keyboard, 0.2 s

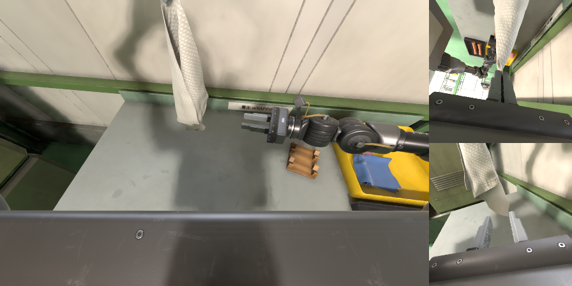R 105 362 312, -94 15 30, 31 0 95, 33. L -81 64 333, 70 71 -9, 13 0 99, 2. Base. Head 0 58. Camera 602, 0 85 53, 100 0 0

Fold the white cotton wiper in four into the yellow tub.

R> a18 r10 s19 i2 j4 x1 L> x2
